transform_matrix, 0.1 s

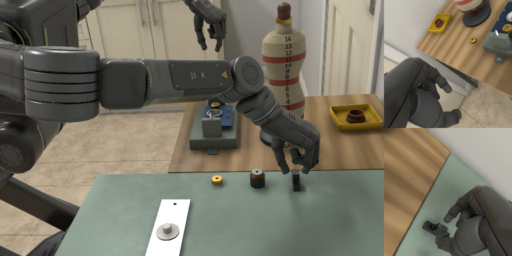R 638 -231 39, -1 0 -100, 100 -2 -1, 11, tips 15 28 125, 15 65 125, 7 43 75, -10 40 66, -21 39 60. L 446 244 139, 0 0 -100, -86 50 0, 17, tips 15 -24 125, 15 -69 125, 6 -43 74, -10 -40 66, -21 -39 60. Base. Camera 559 -919 518, -15 86 -48, 99 11 -10
right matrix: 0.025 1.000 -0.007 0.638 1.000 -0.025 0.000 -0.231 0.000 -0.007 -1.000 0.039; gripper: 0.011; thumb: 0.015 0.028 0.125; index: 0.015 0.065 0.125; middle: 0.007 0.043 0.075; ring: -0.010 0.040 0.066; little: -0.021 0.039 0.060
left matrix: -0.505 -0.863 -0.003 0.446 -0.863 0.505 0.004 0.244 -0.002 0.005 -1.000 0.139; gripper: 0.017; thumb: 0.015 -0.024 0.125; index: 0.015 -0.069 0.125; middle: 0.006 -0.043 0.074; ring: -0.010 -0.040 0.066; little: -0.021 -0.039 0.060
base: 0.000 0.000 0.000

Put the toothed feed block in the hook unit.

right matrix: 0.024 1.000 -0.006 0.638 1.000 -0.024 0.001 -0.230 0.001 -0.006 -1.000 0.028; gripper: 0.004; thumb: 0.015 0.035 0.124; index: 0.015 0.061 0.125
left gripper: 0.016; thumb: 0.016 -0.024 0.125; little: -0.021 -0.039 0.059
